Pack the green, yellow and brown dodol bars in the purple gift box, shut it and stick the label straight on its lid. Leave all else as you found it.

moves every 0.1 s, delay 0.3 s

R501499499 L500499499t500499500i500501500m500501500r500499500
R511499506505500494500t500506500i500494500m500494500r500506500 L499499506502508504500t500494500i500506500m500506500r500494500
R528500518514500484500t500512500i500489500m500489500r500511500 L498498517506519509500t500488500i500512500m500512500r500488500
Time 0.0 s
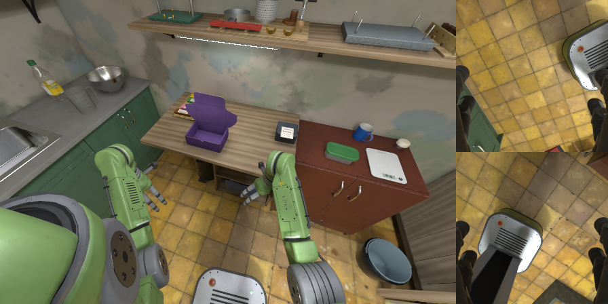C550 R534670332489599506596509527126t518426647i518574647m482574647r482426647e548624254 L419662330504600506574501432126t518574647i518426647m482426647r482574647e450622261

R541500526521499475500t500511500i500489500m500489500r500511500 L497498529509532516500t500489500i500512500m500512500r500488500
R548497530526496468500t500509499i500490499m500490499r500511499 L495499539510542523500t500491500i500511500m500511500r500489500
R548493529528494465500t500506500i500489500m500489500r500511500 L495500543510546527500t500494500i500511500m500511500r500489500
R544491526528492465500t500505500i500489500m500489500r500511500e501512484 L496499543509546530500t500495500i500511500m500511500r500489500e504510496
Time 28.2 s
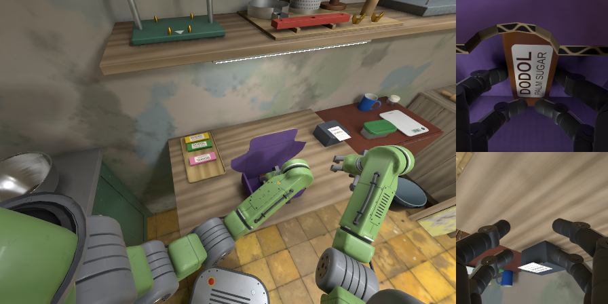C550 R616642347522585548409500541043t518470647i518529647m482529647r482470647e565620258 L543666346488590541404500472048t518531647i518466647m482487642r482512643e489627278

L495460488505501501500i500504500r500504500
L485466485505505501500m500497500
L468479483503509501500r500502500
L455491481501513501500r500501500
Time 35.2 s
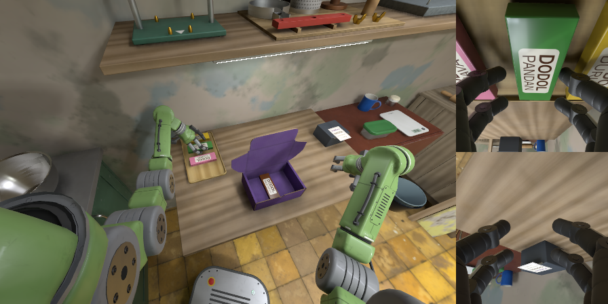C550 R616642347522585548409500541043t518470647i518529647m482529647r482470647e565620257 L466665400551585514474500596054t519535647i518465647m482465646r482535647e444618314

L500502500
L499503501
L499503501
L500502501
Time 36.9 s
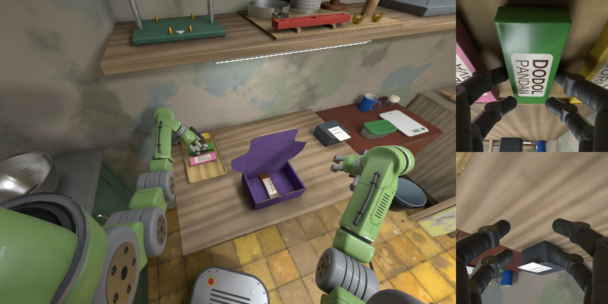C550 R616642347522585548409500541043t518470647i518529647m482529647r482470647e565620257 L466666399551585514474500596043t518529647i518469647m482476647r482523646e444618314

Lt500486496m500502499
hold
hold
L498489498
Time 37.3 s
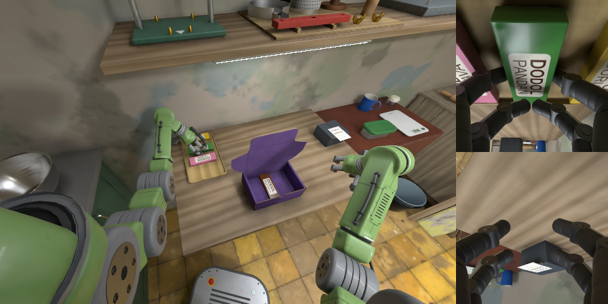C550 R616642347522585548409500541043t518470647i518529647m482529647r482470647e565620257 L466666399551585514474500596041t518526646i518469646m482492641r482508641e444618314

L496476496
L498464491500498500500t500487496i500520495m500498501r500502501
L501461482500494500500t500488497i500518496m500497502r500503502
L508469469500489500500t500487497i500520495m500499501r500501501
L515480457500485500500t500486496i500522494m500502500r500498499
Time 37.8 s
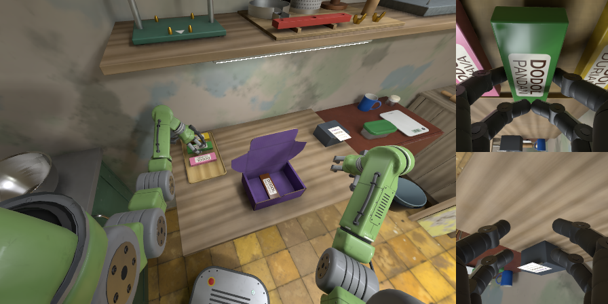C550 R616642347522585548409500541043t518470647i518529647m482529647r482470647e565620257 L465662398551585514474500596040t518526646i518469647m482492641r482507641e444618313

L520486451500483500500
L520488450499482499500i500520495m500501500r500499500
L520490451499482499500t500487496i500519495m500499500r500502500
L520491452499482499500i500518496m500497501r500503501
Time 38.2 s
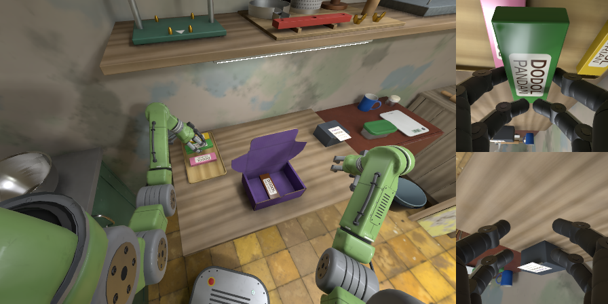C550 R616642347522585548409500541043t518470647i518529647m482529647r482470647e565620257 L468649387548585522459499591041t518526647i518469647m482490642r482508642e447623301

L520491452499482499500t500488497i500517496r500503501
L519493451499483500500
L519495450499482500500
L520497450499482499500e499507453
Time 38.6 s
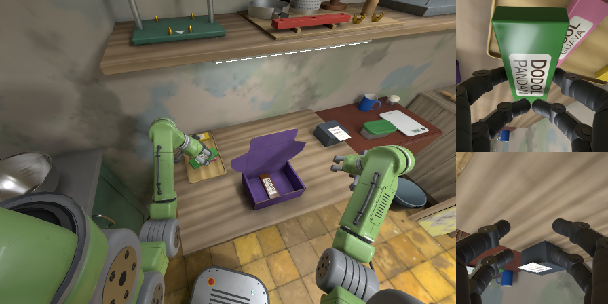C550 R616642347522585548409500541043t518470647i518529647m482529647r482470647e565620257 L476645367540585535435499576041t518526647i518469647m482491642r482509642e452631279

L520498451500482499500
L522499452500481500500
L529498458499479500500
L537499468499478499500
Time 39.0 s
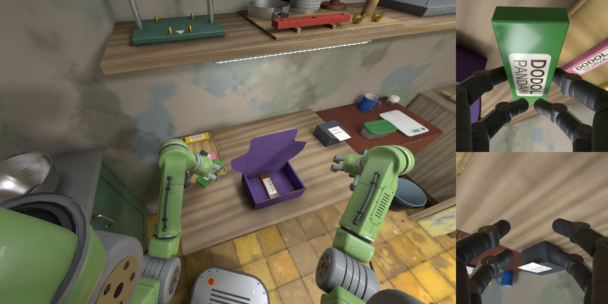C550 R616641348522585548409500541043t518470647i518529647m482529647r482470647e565620258 L484642346529585544417499556041t518526647i518469647m482489643r482510643e454634257

L545501484500479499500m500499500
L550501499500481499500
Re500499500 L551500509500483499500e541494533
L550500514500484499500
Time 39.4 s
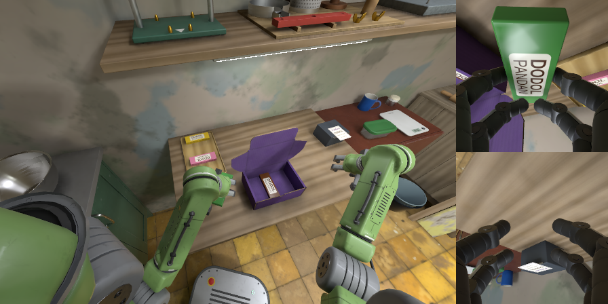C550 R616641348522585548409500541043t518470647i518529647m482529647r482470647e565620259 L496641329514585551404499528041t518526647i518469647m482489643r482510643e449633248

L549500516500485499500
L548499516500485499500t500488496i500518495m500501499r500499499
L547499517500485499500
L546500517500486499500t500487496i500519495
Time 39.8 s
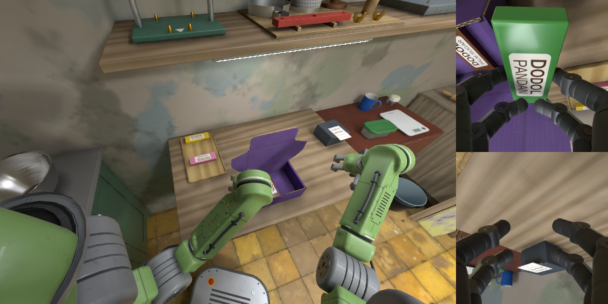C550 R616641348522585548409500541043t518470647i518529647m482529647r482470647e565620258 L517642332500585553400499501041t518526647i518469647m482488643r482510643e464629261

L539500514500489499500t500486496i500521495m500502500r500498500
L530500511500491499500i500521494m500503499r500498499
L515500506500495498500i500522494
L503499501i500521495r500499500
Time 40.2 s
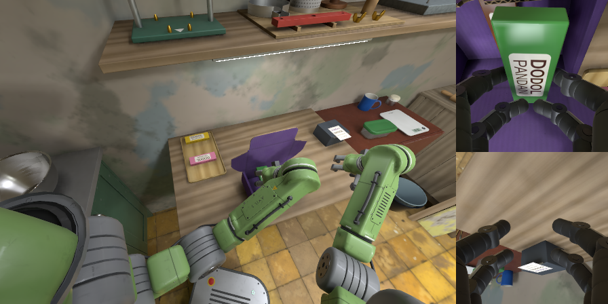C550 R616641348522585548409500541043t518470647i518529647m482529647r482470647e565620258 L538642339487585552402499478041t518526647i518469647m482489642r482509642e485621272

Li500520495m500499501r500501501
hold
L499500500t500487496i500519495m500498501r500502501
Lt500488497i500518496
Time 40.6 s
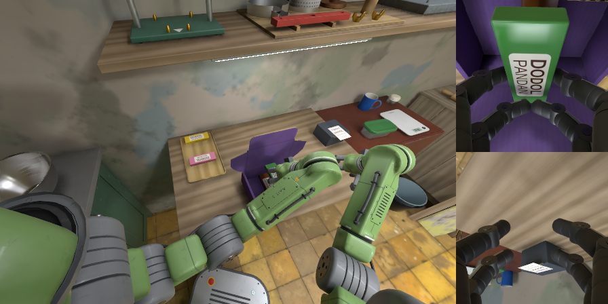C550 R616641347522585548409500541043t518470647i518529647m482529647r482470647e564620257 L546642342483585551405499470040t518526647i518469647m482492641r482508641e493616275

L498502502t500489497i500517496m500498501r500502501
L495506505
L493513506
L494521505500501500500
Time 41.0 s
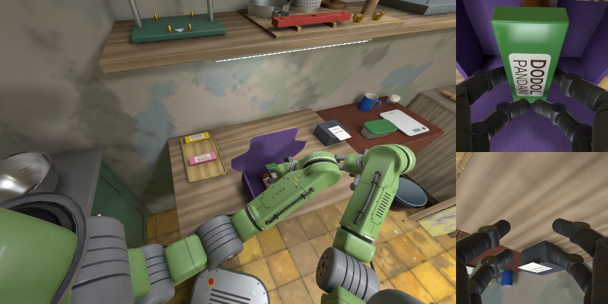C550 R616641347522585548409500541043t518470647i518529647m482529647r482470647e565620258 L546642342484585551405500470041t518526647i518469647m482490642r482509642e493616276

L496526502m500499500
L498528500r500501500
L499525499
L499519499
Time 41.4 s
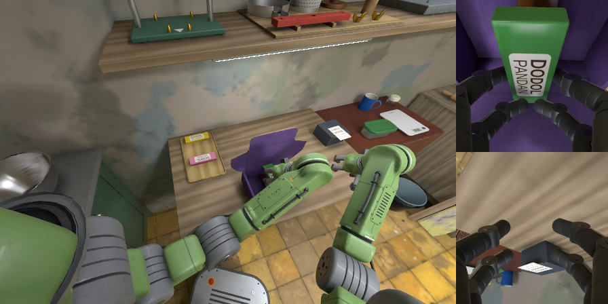C550 R616641347522585548409500541043t518470647i518529647m482529647r482470647e565620258 L544648345484585551404500471041t518526647i518469647m482489643r482510643e491619276

L499513499t500488496i500518495m500501499r500499499
L498508499t500487496i500519495m500502499r500498499
L498504499
Lt500486495i500521494m500503499r500497499
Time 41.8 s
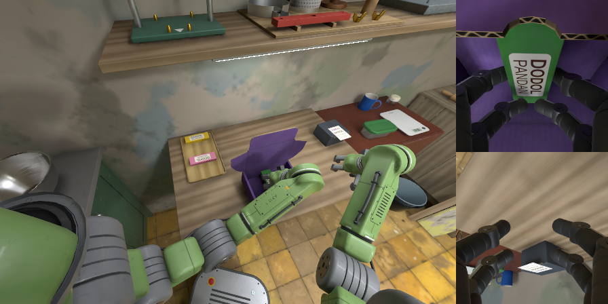C550 R616641347522585548409500541043t518470647i518529647m482529647r482470647e565620258 L544659345484585551404499471041t518526647i518469647m482488643r482511643e489623275

hold
Lt500486496
Li500520495
L499500499499500500500t500493498i500510498
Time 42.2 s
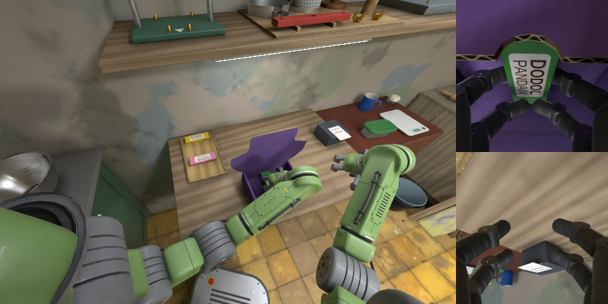C550 R616641348522585548409500541043t518470647i518529647m482529647r482470647e565620258 L544661345484585551404500471040t518526647i518469647m482490642r482509642e489624275

L499500500498500499500t500499500i500500501m500499500r500501500
L499500500497500499500t500501500i500499500m500498500r500502500
L498500500496500499500t500501500i500499500
L498499500496500499500t500502500i500498500m500497501r500503501
L499498500496500499500t500503500i500498500m500496501r500504501
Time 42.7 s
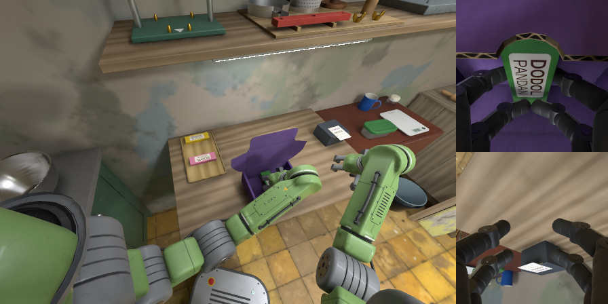C550 R616641348522585548409500541043t518470647i518529647m482529647r482470647e565620258 L544661345485586549404500471042t518527647i518469647m482491642r482508641e489623275

L500492499t500508500i500492500m500484503r500517503
L501482497501500500500m500480504r500521504
L501471495504500501500t500504499i500496499m500482503r500519503
L501463492505500501500t500501500i500501500m500488502r500512502
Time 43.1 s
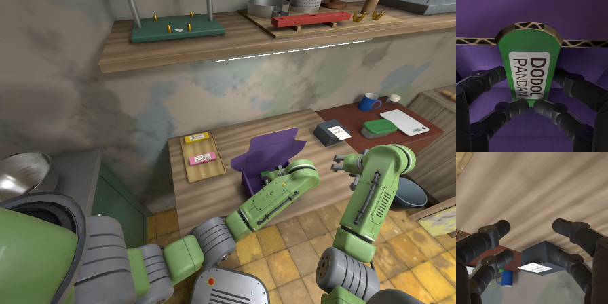C550 R616641347522585548409500541043t518470647i518529647m482529647r482470647e565620258 L544661345486589544404499471047t518529647i518466647m482488642r482511642e489622277

L491464488505503501500i500504500r500506501
L473474484505507501500i500504500
L458485481504510501500m500498500r500502500
L450492481503512501500
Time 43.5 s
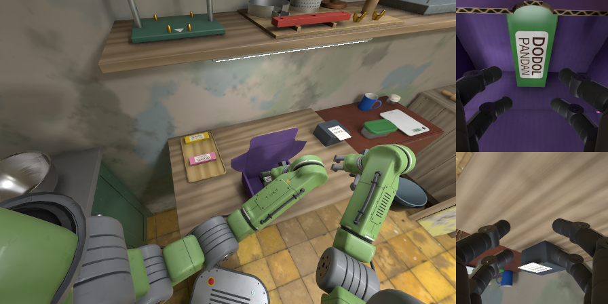C550 R616641347522585548409500541043t518470647i518529647m482529647r482470647e565620258 L545650344486587548404500471058t518535646i518461647m482469646r482531646e491619276

L448497481502513501500r500501500
L448498480502513501500
L448499482502513501500
L447500487502515501500
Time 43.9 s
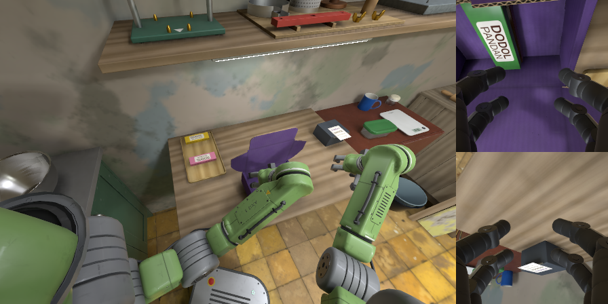C550 R616641348521585548409500541043t518470647i518529647m482529647r482470647e565620258 L530642337493583555401501485055t518535647i518464647m482465646r482534646e475624267

L447501497501516501500
L448501510501518501500
L455502524501519501500
L462504535501518501500
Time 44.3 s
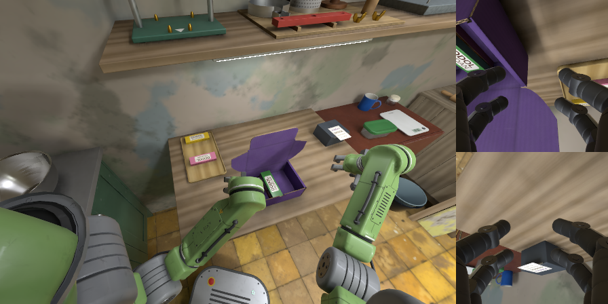C550 R616641348521585548409500541043t518470647i518529647m482529647r482470647e565620258 L509641330505582558400501507055t518535647i518464647m482465646r482535646e453630254

L468505542501517501500
L471505545501517501500
L471504547501518500500
L471504546501517500500
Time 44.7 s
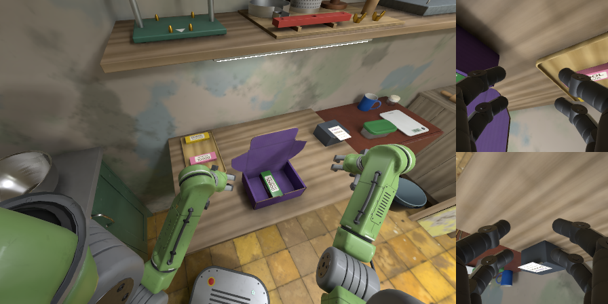C550 R616641348522585548409500541043t518470647i518529647m482529647r482470647e566620258 L490642339520581555406501534055t518535647i518464647m482465646r482535646e450632246

L471504546500517501500
L471505546500517501500
L472504546501517500500
L472505545501517501500
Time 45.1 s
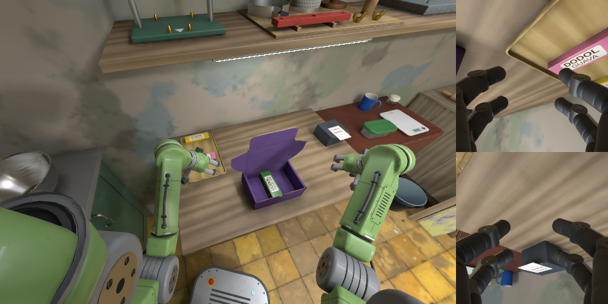C550 R616641348522585548409500541043t518470647i518529647m482529647r482470647e565620258 L478645359534581548418501557055t518535647i518464647m482465646r482535646e453632262

L473505546500517501500
L473505546500517501500
L473504546501517501500
L473504546501517501500
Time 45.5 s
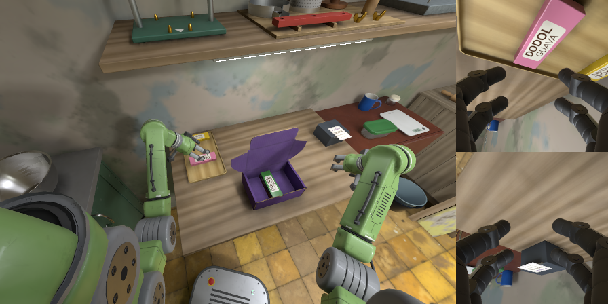C550 R616641347522585548409500541043t518470647i518529647m482529647r482470647e565620258 L466647379545581538436500577055t518535647i518464647m482465646r482535646e448627285

L476503542500515501500
L481502534500513501500
L488501521501508502500
L497499508501503502500
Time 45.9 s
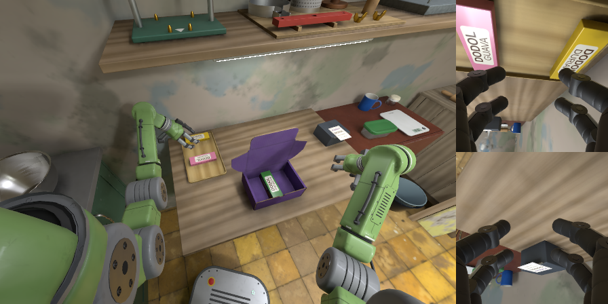C550 R616641347522585548409500541043t518470647i518529647m482529647r482470647e565620257 L454649398554580525458500591055t518535647i518464647m482465646r482535646e439614309

L502500500
L502499498500500501500
hold
hold
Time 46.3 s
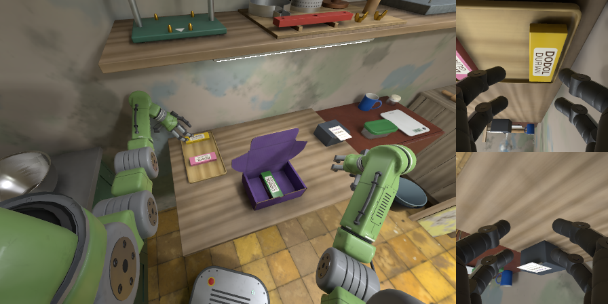C550 R616641347522585548409500541043t518470647i518529647m482529647r482470647e565620257 L448650408557581517470500595055t518535647i518464647m482465646r482535646e434601322

L511509504502496501500
L521517509505493501500
L525522512506491501500
L524521514506491501500
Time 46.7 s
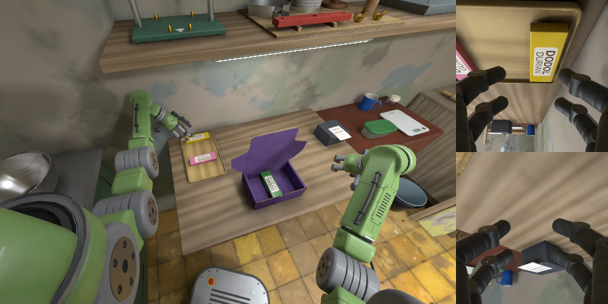C550 R616641347522585548409500541043t518470647i518529647m482529647r482470647e565620257 L448650409556581517470500595055t518535647i518464647m482465646r482535646e434601323

L518518510504494501500
L512513505
L506508502
L503504499500500500500
